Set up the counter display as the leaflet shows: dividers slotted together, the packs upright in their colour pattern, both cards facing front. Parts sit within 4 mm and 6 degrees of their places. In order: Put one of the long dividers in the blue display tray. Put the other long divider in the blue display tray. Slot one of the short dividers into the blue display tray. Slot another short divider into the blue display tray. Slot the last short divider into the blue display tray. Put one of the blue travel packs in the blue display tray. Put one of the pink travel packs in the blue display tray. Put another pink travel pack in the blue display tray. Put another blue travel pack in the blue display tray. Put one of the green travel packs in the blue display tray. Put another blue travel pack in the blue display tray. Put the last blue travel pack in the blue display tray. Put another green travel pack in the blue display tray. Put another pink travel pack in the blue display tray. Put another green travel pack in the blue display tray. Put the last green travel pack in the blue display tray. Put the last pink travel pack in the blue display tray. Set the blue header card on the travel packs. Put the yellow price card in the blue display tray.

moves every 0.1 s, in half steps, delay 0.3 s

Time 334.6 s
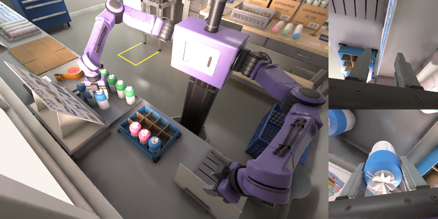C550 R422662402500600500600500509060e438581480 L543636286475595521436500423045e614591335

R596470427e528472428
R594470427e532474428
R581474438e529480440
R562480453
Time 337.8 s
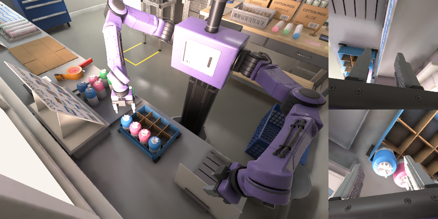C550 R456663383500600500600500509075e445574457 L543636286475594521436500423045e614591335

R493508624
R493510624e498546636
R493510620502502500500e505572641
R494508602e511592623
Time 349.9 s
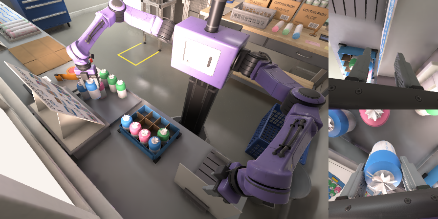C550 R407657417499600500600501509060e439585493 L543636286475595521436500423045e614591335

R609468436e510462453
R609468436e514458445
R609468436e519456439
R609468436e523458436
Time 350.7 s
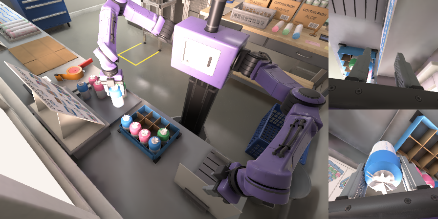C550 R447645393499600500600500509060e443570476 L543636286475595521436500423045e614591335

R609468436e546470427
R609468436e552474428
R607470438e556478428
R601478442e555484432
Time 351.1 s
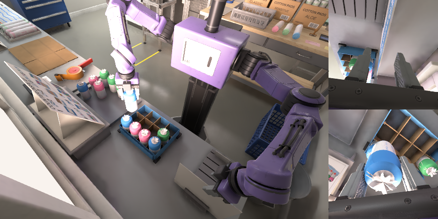C550 R465640383500600500600500509060e450562462 L543636286475595521436500423045e614591335

R582502452e545496439
R559530464e530508450
R534556479e511520463
R515570491e498526472
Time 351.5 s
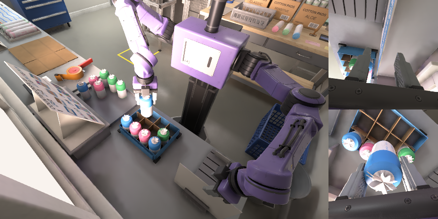C550 R487634370500600501600500509060e461558448 L543636286475595521436500423045e614591335

R502572498
R498562500
R500538500
hold
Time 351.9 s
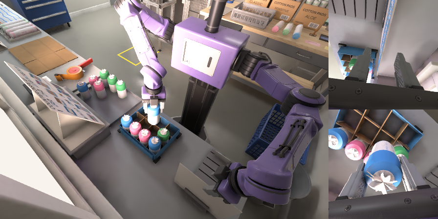C550 R494643366500600501600500509060e464561440 L543636286475595521436500423045e614591335

hold
R500500502
hold
R498518500
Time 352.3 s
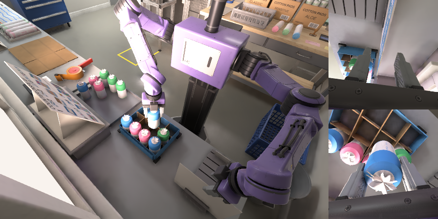C550 R494651366500600500600500509060e464564438 L543636286475595521436500423045e614591335

R498548500
R500580500e494536473
R500598500e494546469
R500602500e496548468
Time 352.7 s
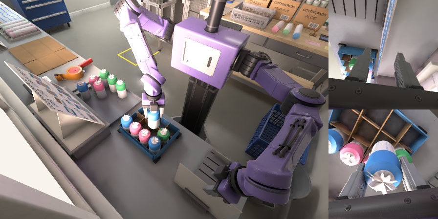C550 R493653366500600500600500509060e464564437 L543636286475595521436500423045e614591335

R500596500e500546470
R500578500e500540476
R500556500
R500532500
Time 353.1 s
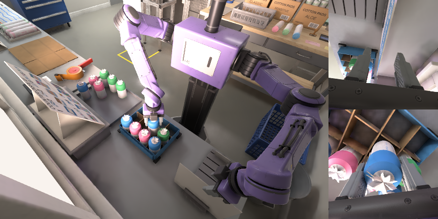C550 R493671366500600501600500509060e463572432 L543636286475595521436500423045e614591335

hold
R500502500500500500510
R500500500500500500507
hold
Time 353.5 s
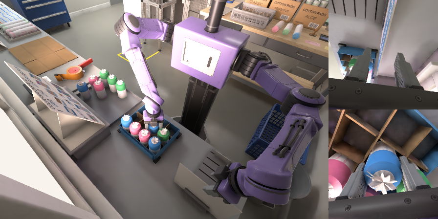C550 R493681366500600500600500509060e463578428 L543636286475595521436500423045e614591335

hold
R500480500
R500444502
R498408502
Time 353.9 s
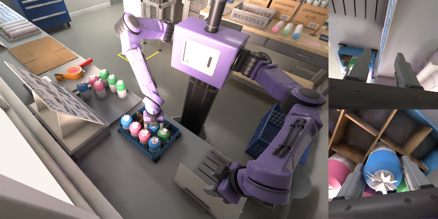C550 R493681366500600500600500509067e463578428 L543636286475595521436500423045e614591335

R494388506e493446542
R470404520500500500508e480456553
R439442539e461474565
R409478557e448490574
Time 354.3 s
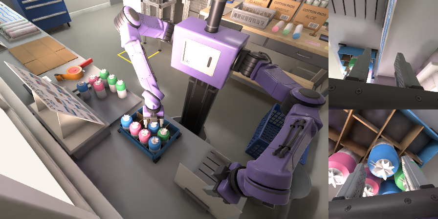C550 R493670366500600500600500509067e463573431 L543636286475595521436500423045e614591335

R395498566e444502580
R392504568e446508582
R394508568e452514583
R394508568e456516583
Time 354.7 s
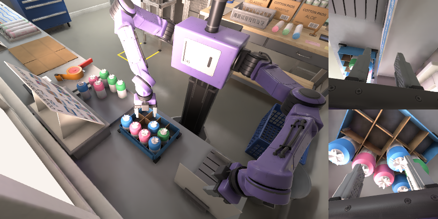C550 R481659373500600499600500509075e457567443 L543636286475594521436500423045e614591335

R394508568e462520583
R393506566e468522582
R392508568e472526580
R394508568e476528578
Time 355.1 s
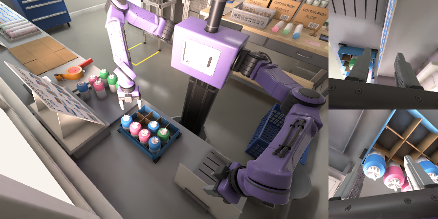C550 R461660386500600499600500509075e447569459 L543636286475595521436500423045e614591335

R394508568e482528575
R394508568e487532569
R393508566e489534565
R393506566e492534558
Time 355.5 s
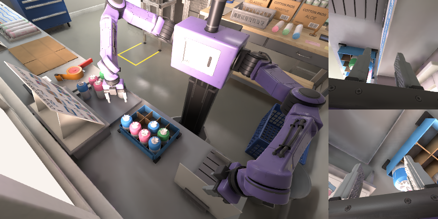C550 R441662398501600499600499509075e441573474 L543636286475595521436500423045e614591335

R392508568e494534550
R394508568
R394508568
R392506568
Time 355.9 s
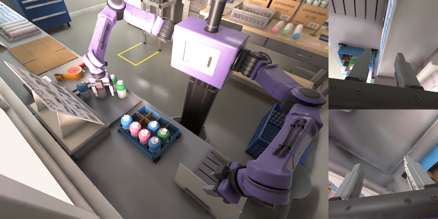C550 R424663409501600499600499509075e439580487 L543636286475595521436500423045e614591335

R393506566
R393506566e497522510
R394508568e496520502
R403506561e494518494
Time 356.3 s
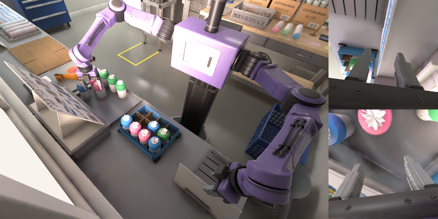C550 R402664423501600499600499509075e439585494 L543636286475595521436500423045e614591335

R420506550
R445504534
R473500518
hold
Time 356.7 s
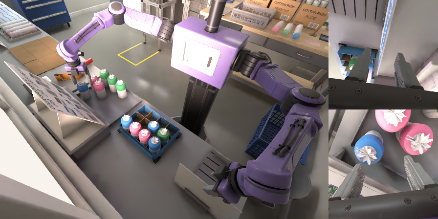C550 R383665435501600500600499509075e438589495 L543636286475595521436500423045e614591335

hold
R500500500
R498504500
R498528500
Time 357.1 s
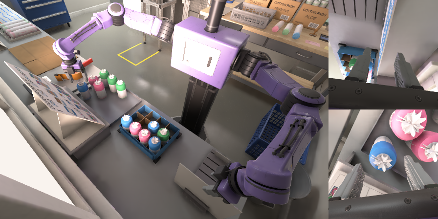C550 R378666438500600500600500509075e437590493 L543636286475595521436500423045e614591335

R500552498
R500566500
R500562500
R500548500
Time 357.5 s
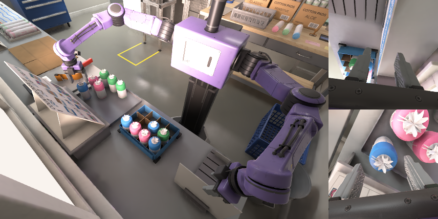C550 R377669438500600500600500509075e437590493 L543636286475595521436500423045e614591335

R500534500
R500518500
hold
hold
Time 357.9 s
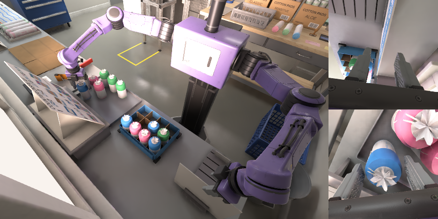C550 R377679438500600500600500509075e436593490 L543636286475595521436500423045e614591335

R500500500500500500481
hold
hold
hold
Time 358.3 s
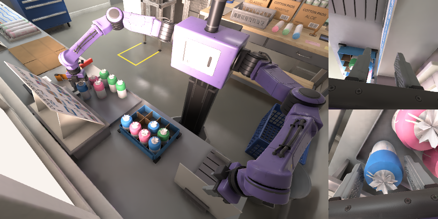C550 R377681438500600500600500509075e436594489 L543636286475595521436500423045e614591335

R502492500
R502460500500500500495
R500422500
R500390500e510474529
R502378500
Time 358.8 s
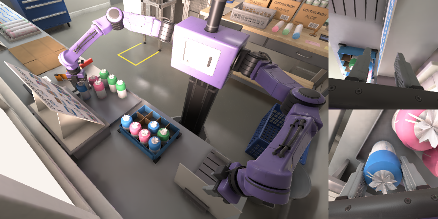C550 R377681438500600500600500509060e436594489 L543636286475595521436500423045e614591335

R506374498
R515382491
R548416472
R582452452
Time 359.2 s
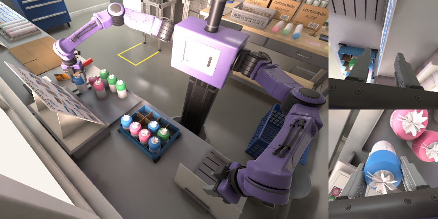C550 R377663438500600500600500509060e438589494 L543636286475595521436500423045e614591335

R605482438e507488513
R609492434e506490506
R611496432
R611498434
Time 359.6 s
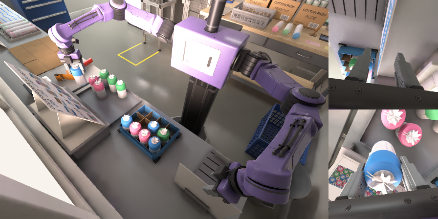C550 R385646434500600500600500509060e440583497 L543636286475595521436500423045e614591335

R613498434
R613498434e504470470
R611496432e505468460
R611498432e506468452
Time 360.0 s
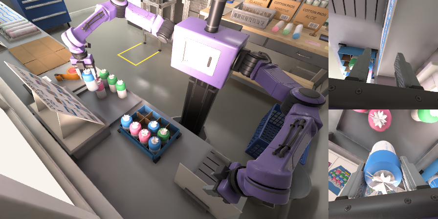C550 R406645421499600500600501509060e441580497 L543636286475595521436500423045e614591335

R611498432
R613500434
R613498434
R613498434e520466427
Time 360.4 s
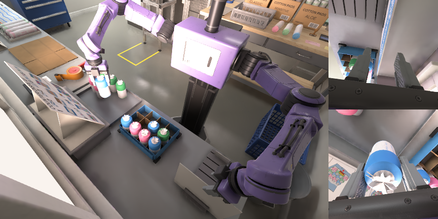C550 R424645411499600500600500509060e442574490 L543636286475595521436500423045e614591335

R613498432e522470423
R613498432e528472420
R611498432e534474416
R611498434e538478417
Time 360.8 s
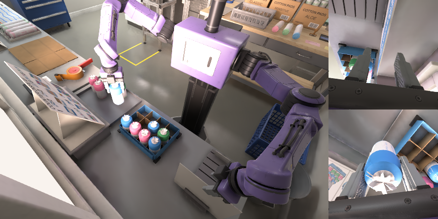C550 R444644398500600500600500509060e445566477 L543636286475595521436500423045e614591335

R601506442e538486421
R586516450e533494430
R559534466e520506445
R534544481e509514461
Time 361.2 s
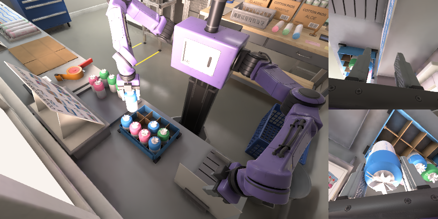C550 R468644384500600501600500509060e451561462 L543636286475595521436500423045e614591335

R513536491
hold
hold
hold
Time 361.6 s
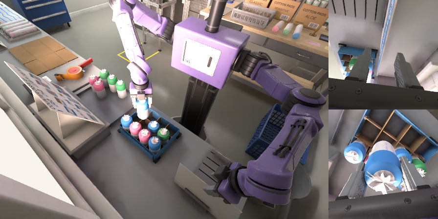C550 R480649377500600501600500509060e456561450 L543636286475595521436500423045e614591335

hold
hold
R500532500
R500566500
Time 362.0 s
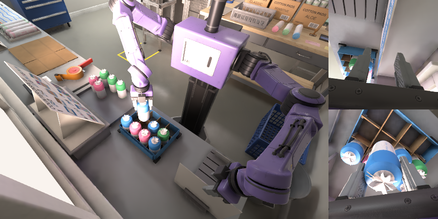C550 R480651377500600500600500509060e456562450 L543636286475595521436500423045e614591335

R500594500e493538465
R500602498e493546463
R502600500e495546463
R502590500e496542468
